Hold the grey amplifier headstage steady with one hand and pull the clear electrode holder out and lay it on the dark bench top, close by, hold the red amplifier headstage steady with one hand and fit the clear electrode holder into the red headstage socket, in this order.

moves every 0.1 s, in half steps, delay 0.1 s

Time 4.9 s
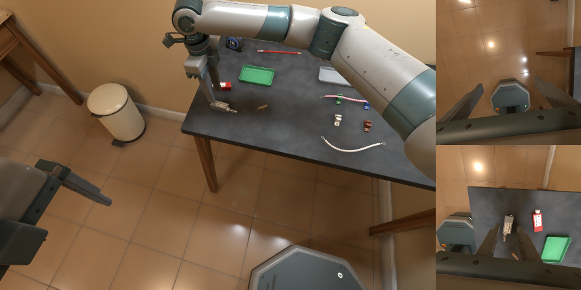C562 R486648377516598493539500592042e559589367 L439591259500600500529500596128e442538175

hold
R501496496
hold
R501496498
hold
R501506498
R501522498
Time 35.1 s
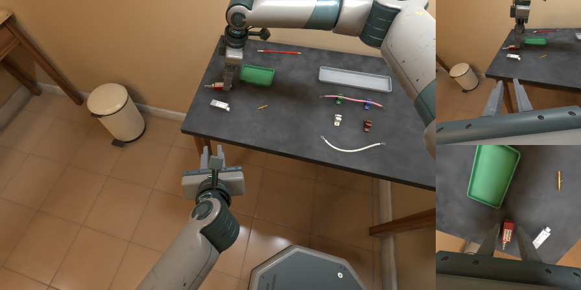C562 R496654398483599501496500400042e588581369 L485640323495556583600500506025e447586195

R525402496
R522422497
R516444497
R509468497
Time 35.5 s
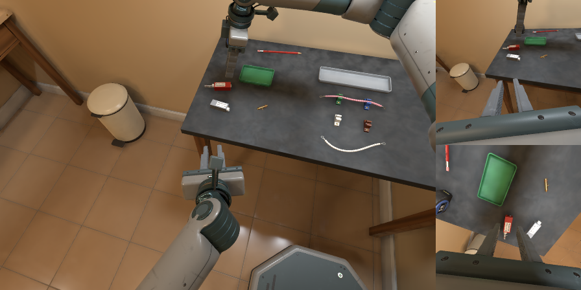C562 R499639398483599501496501400042e591576370 L485640323495556583600500506025e447586195

R505484497
R503492497
hold
hold
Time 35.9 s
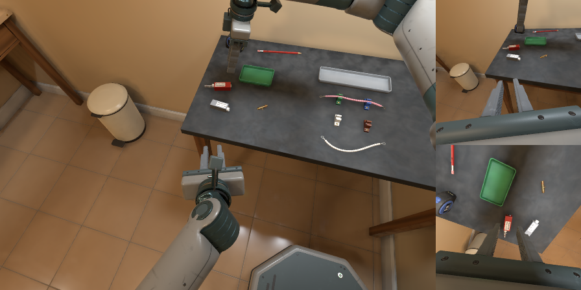C562 R500636398483599501496500400042e592575370 L485640323495556583600500506025e447586195

hold
hold
hold
hold
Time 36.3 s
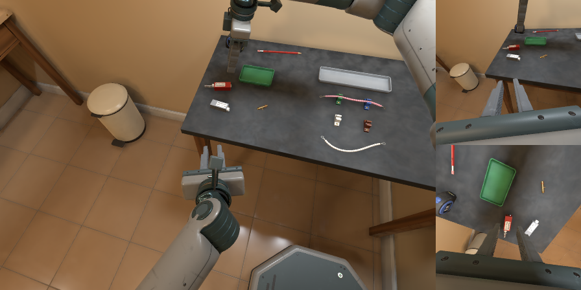C562 R500636398483599501496500400042e592575370 L485640323495556583600500506025e447586195

hold
hold
hold
hold
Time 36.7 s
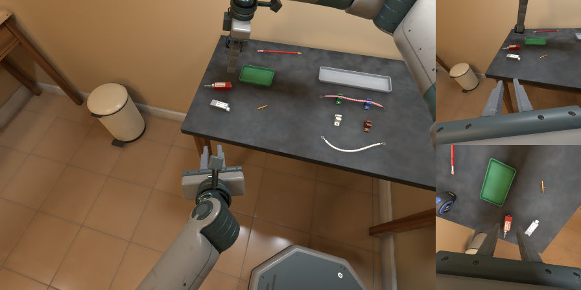C562 R500636398483599501496500400042e592575370 L485640323495556583600500506025e447586195

done
